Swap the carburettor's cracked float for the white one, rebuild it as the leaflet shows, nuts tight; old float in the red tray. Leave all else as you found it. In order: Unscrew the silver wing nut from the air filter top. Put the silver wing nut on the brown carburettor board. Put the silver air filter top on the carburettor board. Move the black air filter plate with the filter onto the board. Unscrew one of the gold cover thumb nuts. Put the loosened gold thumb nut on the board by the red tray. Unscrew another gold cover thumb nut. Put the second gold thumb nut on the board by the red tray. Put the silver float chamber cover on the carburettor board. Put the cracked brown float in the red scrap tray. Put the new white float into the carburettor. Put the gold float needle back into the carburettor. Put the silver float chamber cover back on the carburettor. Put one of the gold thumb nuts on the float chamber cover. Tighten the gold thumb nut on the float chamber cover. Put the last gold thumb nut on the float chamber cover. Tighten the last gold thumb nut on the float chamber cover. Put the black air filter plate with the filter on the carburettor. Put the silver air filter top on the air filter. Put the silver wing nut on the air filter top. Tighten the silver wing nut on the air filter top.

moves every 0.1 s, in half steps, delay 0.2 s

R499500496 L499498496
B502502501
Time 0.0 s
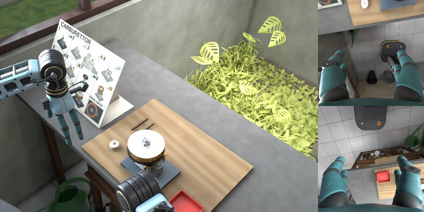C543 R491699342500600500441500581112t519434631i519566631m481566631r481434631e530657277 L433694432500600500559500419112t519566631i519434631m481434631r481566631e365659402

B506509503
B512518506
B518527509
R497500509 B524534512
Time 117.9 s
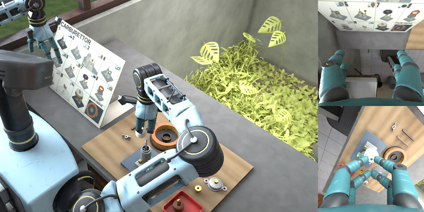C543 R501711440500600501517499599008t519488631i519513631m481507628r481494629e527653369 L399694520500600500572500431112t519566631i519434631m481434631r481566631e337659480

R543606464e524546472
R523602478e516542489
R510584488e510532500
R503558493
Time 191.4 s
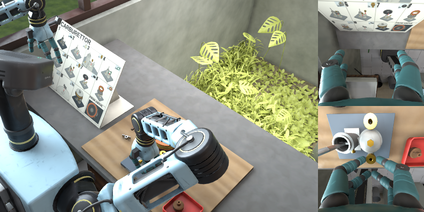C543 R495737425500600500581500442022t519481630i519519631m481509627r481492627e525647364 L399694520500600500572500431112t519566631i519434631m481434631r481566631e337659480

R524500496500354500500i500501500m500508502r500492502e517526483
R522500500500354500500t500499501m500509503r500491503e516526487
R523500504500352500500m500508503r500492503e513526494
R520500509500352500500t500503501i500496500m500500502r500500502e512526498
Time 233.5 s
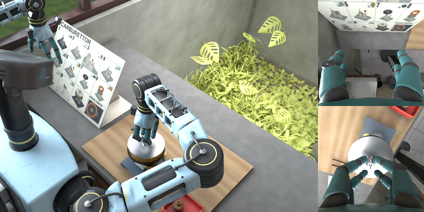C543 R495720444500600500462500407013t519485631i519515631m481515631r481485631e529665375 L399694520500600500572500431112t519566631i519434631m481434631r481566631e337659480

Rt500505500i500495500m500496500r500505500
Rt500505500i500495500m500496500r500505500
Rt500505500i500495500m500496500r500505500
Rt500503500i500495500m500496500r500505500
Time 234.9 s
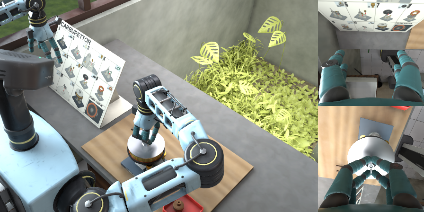C543 R495721444500600500432500427000t519494631i519507631m481507630r481493631e529664375 L399694520500600500572500431112t519566631i519434631m481434631r481566631e337660480

R500498498500648502500e494480501
R500498498500648502500r500520488
R500498498502646500500
R500498498502646500500e494480499
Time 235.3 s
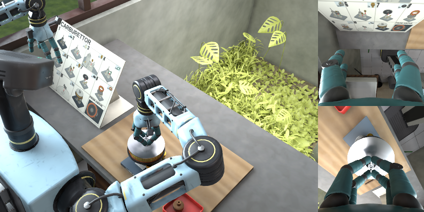C543 R495721444500600500402500518000t519494631i519507631m481507630r481495630e528661375 L399694520500600500572500431112t519566631i519434631m481434631r481566631e337659480

R500498498502646500500
R500498498500648502500e492476499
R500498498500640502500t500512494i500482490m500484491r500515492
R502498498500604500500t500504498i500494497m500494497r500506497
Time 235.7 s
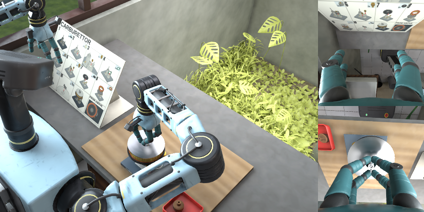C543 R495721444500600500442500581000t519494631i519507631m481507630r481495630e527658375 L399694520500600500572500431112t519566631i519434631m481434631r481566631e337659480

R502498498502562500500t500499500i500501500m500501500r500499500
Rt500497500i500503500m500503500r500497500
Rt500496500i500505500m500504500r500496500
R500500498500502500500t500493500i500507500m500506500r500493500
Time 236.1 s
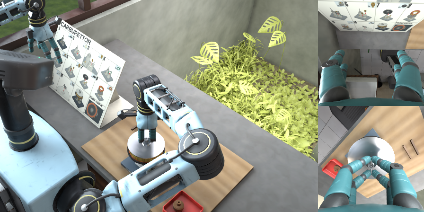C543 R495721444500600500498500600001t519491631i519509631m481510631r481492631e526656375 L398694520500600500572500431112t519566631i519434631m481434631r481566631e337659480

Ri500505500
R499500496t499497500m500503500
R499496496500498500500t499495500i500506500m500505500r500494500
R498486498499488496500t500492500i500508500m500508500r500491500
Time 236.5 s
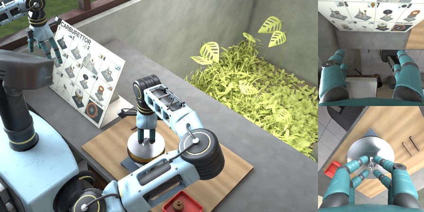C543 R495721444500600500499500600013t519485631i519514631m481515631r481486631e526656375 L399694520500600500572500431112t519566631i519434631m481434631r481566631e337659480

R496474501501472492500t500493500
R491470506505440483500e486478511
R485472507508412474500i500502500e485476507
R481480505515392469500e491482497
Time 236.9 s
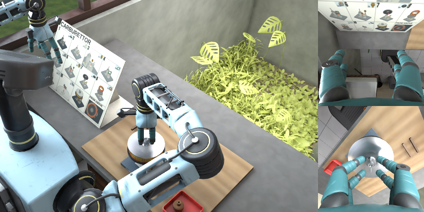C543 R494718445504600501483499599028t519477631i519522631m481522631r481478631e525654375 L399694520500600500572500431112t519566631i519434631m481434631r481566631e337659480

R480488499519384468500e505494479
R482500491526382471500e521508456
R485508486527386477500e529520442
R489516484524406484500e530526440
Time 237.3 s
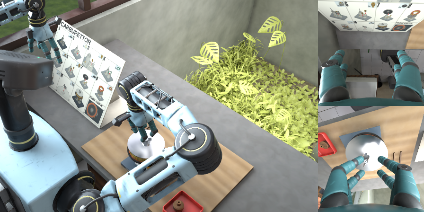C543 R491716446516597520425499566029t519477631i519523631m481523631r481477631e526652372 L398694520500600500572500431112t519566631i519434631m481434631r481566631e337659480

R488520488517434491500
R475516498510464496500
R464508514
R467502532
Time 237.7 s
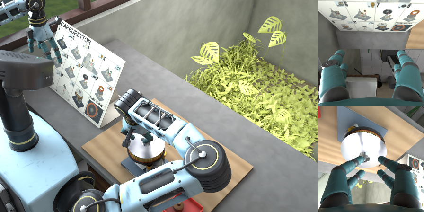C543 R489718445510592537403500526029t519477631i519523631m481523631r481477631e530656365 L399694520500600500572500431112t519566631i519434631m481434631r481566631e337659480

R484500547
R512500549
R537500538
R553500513
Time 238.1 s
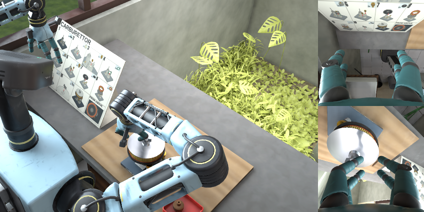C543 R485719452510592537403500524029t519477631i519523631m481523631r481477631e527656372 L398694520500600500572500431112t519566631i519434631m481434631r481566631e337659480

R555500487e517510459
R542500460e516504449
R521500446t500497501e515502445
R492500442e507498460
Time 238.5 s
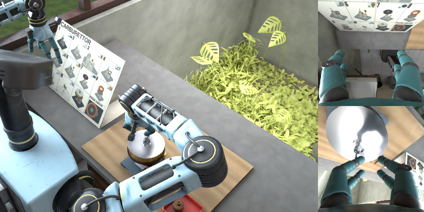C543 R493719453509592538403500524027t518479631i519523631m481523631r481477631e530658367 L399694520500600500572500431112t519566631i519434631m481434631r481566631e337659480

R468500453t500497500e501492484
R450500478500500500500
R444500503
R454500530
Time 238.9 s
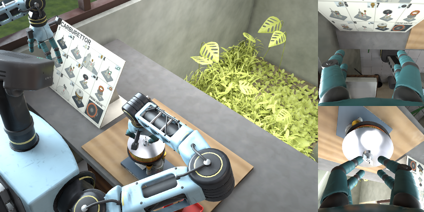C543 R491719444510592538403500524032t518475631i519523631m481523631r481477631e530657363 L399694520500600500572500431112t519566631i519434631m481434631r481566631e337659480

R473500547t501503500
R505500552t501504500
R530498544t500504500
R550498520
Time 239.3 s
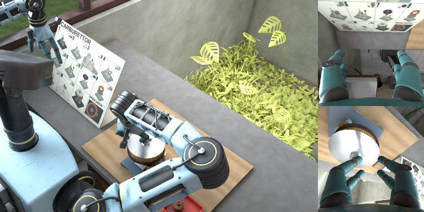C543 R484719450510592538403500524031t519475631i519523631m481523631r481477631e528656372 L399694520500600500572500431112t519566631i519434631m481434631r481566631e337659480

R556500495
R547500468e516506451
R528500451e513498445
R501500443t500497500
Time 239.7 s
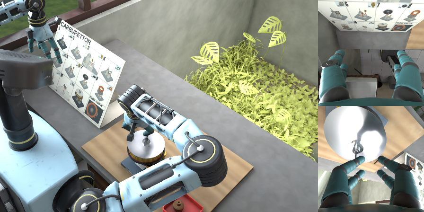C543 R492719453509592538403500524026t519480631i519523631m481523631r481477631e530658368 L398694520500600500572500431112t519566631i519434631m481434631r481566631e337659480

R473500448t500496500
R452500470t500497500
R442500494
R451500524t500501500
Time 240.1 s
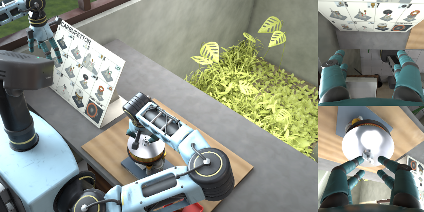C543 R492719445509592539403500524031t518475631i519523631m481523631r481477631e530657362 L399694520500600500572500431112t519566631i519434631m481434631r481566631e337659480

R469500544t500503500
R497500553
R522500549t500504499
R545498527t500502500
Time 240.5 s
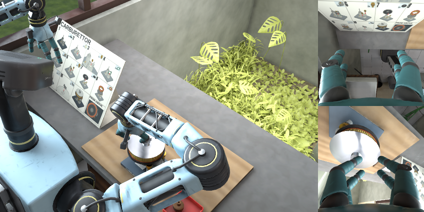C543 R485719450510592538403500524030t519476631i519523631m481523631r481477631e528656371 L399694520500600500572500431112t519566631i519434631m481434631r481566631e337659480

R555500503
R546500474e517506455
R531498458e514500451
R516484461t500496501
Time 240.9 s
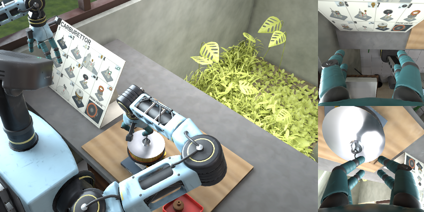C543 R491719454509592538403500524026t519480631i519523631m481523631r481477631e529658368 L398694520500600500572500431112t519566631i519434631m481434631r481566631e337659480

R506470477498494500500t500504500i500495500m500495500r500504500
R502464488490466500500t500505500
R502470489478432500500i500495500r500504500
R504482489469400497500t500503500i500495500m500495500r500504500
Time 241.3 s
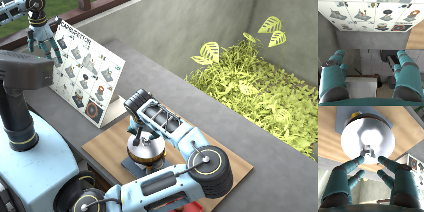C543 R494716448508592538402500522024t519481631i519521631m481521631r481478631e530657363 L399694520500600500572500431112t519566631i519434631m481434631r481566631e337659480

R506494487463380494500t500502500r500504500e497514533
R502504486463370486500r500504500e489508553
R498510486466370479500t500504498i500494498m500495498r500506498e484504560
R496516489474388478500t500501500i500499500m500499500r500502500e485504553
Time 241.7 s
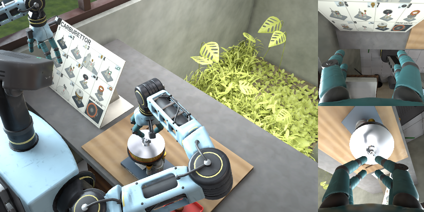C543 R495714446493598520407501463014t519485631i519515631m481516631r481483631e530660367 L399694520500600500572500431112t519566631i519434631m481434631r481566631e337659480

R498518488481414481500e487502541
R501514492490450488500t500498501i500502501
R501506494
R501500496500494498500
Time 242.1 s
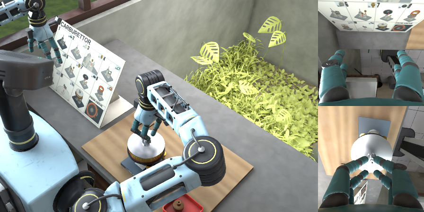C543 R495716444498600501448500415011t519486631i519513631m481514631r481486631e528660374 L398694520500600500572500431112t519566631i519434631m481434631r481566631e337659480

hold
hold
R498510498500498500500
R498520498500496500500
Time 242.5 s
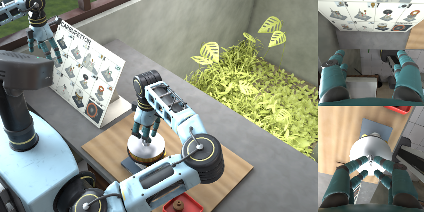C543 R495717444500600500452500412013t519485631i519514631m481515631r481485631e528660375 L399694520500600500572500431112t519566631i519434631m481434631r481566631e337659480

R500526498
R500524498502498500500t500505500i500495500m500496500r500504500
R500516498
Rt500505500i500495500m500496500r500504500
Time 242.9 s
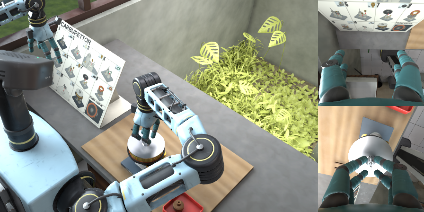C543 R495721444500600500454500411011t519486631i519514631m481514631r481486631e528662375 L399694520500600500572500431112t519566631i519434631m481434631r481566631e337659480

Rt500505500i500495500m500496500r500504500
Rt500505500i500495500m500496500r500504500
Rt500505500i500499500m500496500r500504500
Rt500500499m500495500r500505500
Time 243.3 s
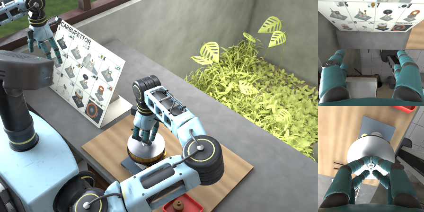C543 R495722444500600500454500411001t519492632i519509632m481509631r481491631e528662375 L399694520500600500572500431112t519566631i519434631m481434631r481566631e337659480

Rt500505498i500492497m500495498r500505498
Rt500510495i500483492m500486493r500513493
Rt500513494i500480490m500484491r500516491
R499500496500506500500
R501500496500538500500
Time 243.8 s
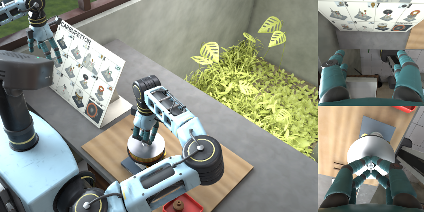C543 R494722444500600500454500411000t519493631i519508631m481507631r481493631e528662375 L399694520500600500572500431112t519566631i519434631m481434631r481566631e337659480

R501498496500574500500i500482491e496488501
R501498496500600500500
R499500496500610500500t500513494i500480490m500483491r500517491
R499500496502612500500t500515492i500478487m500481489r500519489e494484501
